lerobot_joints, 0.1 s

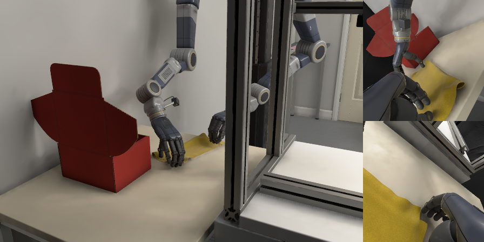R joints -10 24 5 51 35 -58 -84, 520 -50 15, 12 -3 -99, 30 95 0, 74, tips 14 0 124, 21 89 125, 4 89 125, -12 90 122, -27 91 109. L joints -14 -28 -14 86 3 0 -10, 314 18 20, 33 -18 -93, -81 46 -37, 9, tips 15 -35 124, 21 -59 125, 4 -59 125, -13 -60 122, -28 -62 109. Torso joints 742. Base. Camera 1451 560 549, -81 -49 -34, -51 86 -3
{"right_j1.pos": -10.5, "right_j2.pos": 24.1, "right_j3.pos": 4.9, "right_j4.pos": 50.9, "right_j5.pos": 35.2, "right_j6.pos": -58.1, "right_j7.pos": -83.8, "right_grip.pos": 77, "right_thumb_x.pos": 14.2, "right_thumb_y.pos": 0.3, "right_thumb_z.pos": 123.7, "right_index_x.pos": 21.1, "right_index_y.pos": 89.5, "right_index_z.pos": 125.2, "right_middle_x.pos": 3.9, "right_middle_y.pos": 89.3, "right_middle_z.pos": 125.4, "right_ring_x.pos": -12.4, "right_ring_y.pos": 89.6, "right_ring_z.pos": 121.6, "right_little_x.pos": -27.4, "right_little_y.pos": 91.2, "right_little_z.pos": 108.5, "left_j1.pos": -13.6, "left_j2.pos": -27.9, "left_j3.pos": -13.7, "left_j4.pos": 86.2, "left_j5.pos": 2.7, "left_j6.pos": -0.2, "left_j7.pos": -10.2, "left_grip.pos": 10, "left_thumb_x.pos": 15.3, "left_thumb_y.pos": -34.6, "left_thumb_z.pos": 124.4, "left_index_x.pos": 21.2, "left_index_y.pos": -59.0, "left_index_z.pos": 125.3, "left_middle_x.pos": 4.0, "left_middle_y.pos": -59.2, "left_middle_z.pos": 125.2, "left_ring_x.pos": -12.5, "left_ring_y.pos": -59.8, "left_ring_z.pos": 121.8, "left_little_x.pos": -27.6, "left_little_y.pos": -61.7, "left_little_z.pos": 109.3, "t1.pos": 742.4, "forward.pos": 0.0, "left.pos": 0.0, "turn_left.pos": 0.0}

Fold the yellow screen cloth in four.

{"right_j1.pos": -10.4, "right_j2.pos": 24.2, "right_j3.pos": 4.9, "right_j4.pos": 50.6, "right_j5.pos": 35.2, "right_j6.pos": -58.0, "right_j7.pos": -84.1, "right_grip.pos": 72, "right_thumb_x.pos": 14.2, "right_thumb_y.pos": 4.3, "right_thumb_z.pos": 124.7, "right_index_x.pos": 21.1, "right_index_y.pos": 87.5, "right_index_z.pos": 126.0, "right_middle_x.pos": 4.0, "right_middle_y.pos": 89.5, "right_middle_z.pos": 125.4, "right_ring_x.pos": -12.4, "right_ring_y.pos": 89.9, "right_ring_z.pos": 121.6, "right_little_x.pos": -27.5, "right_little_y.pos": 91.2, "right_little_z.pos": 108.6, "left_j1.pos": -13.7, "left_j2.pos": -27.8, "left_j3.pos": -13.7, "left_j4.pos": 85.6, "left_j5.pos": 2.7, "left_j6.pos": 0.0, "left_j7.pos": -10.2, "left_grip.pos": 19, "left_thumb_x.pos": 14.3, "left_thumb_y.pos": -25.6, "left_thumb_z.pos": 126.4, "left_index_x.pos": 21.1, "left_index_y.pos": -59.4, "left_index_z.pos": 125.4, "left_middle_x.pos": 4.1, "left_middle_y.pos": -58.6, "left_middle_z.pos": 125.1, "left_ring_x.pos": -12.6, "left_ring_y.pos": -59.8, "left_ring_z.pos": 121.8, "left_little_x.pos": -27.6, "left_little_y.pos": -61.7, "left_little_z.pos": 109.3, "t1.pos": 742.0, "forward.pos": -0.2, "left.pos": 0.1, "turn_left.pos": 0.0}
